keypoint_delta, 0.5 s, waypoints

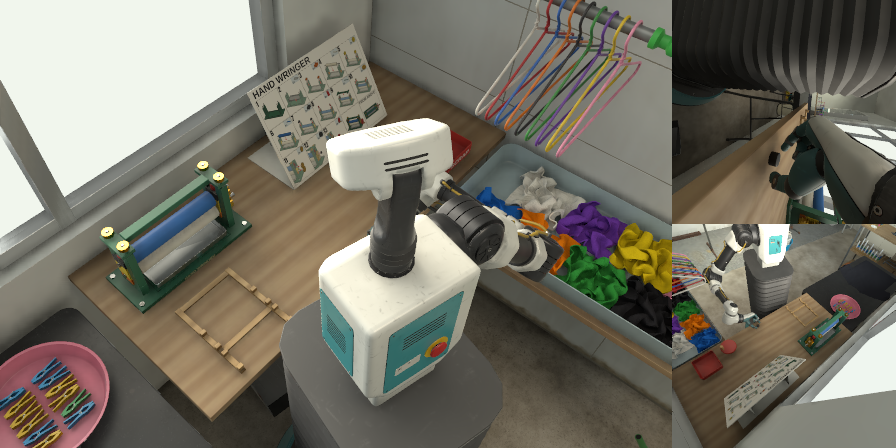R 88 1235 924, -73 67 15, -20 -1 -98, 21, tips 15 22 124, 15 72 125, 6 44 74, -10 40 66, -21 39 60. Base. Camera 1255, 0 78 62, 100 0 0

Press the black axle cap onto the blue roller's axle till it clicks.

R500506500499501497501501506t500499500i500500500m500500500r500500500l500500500 B500500500
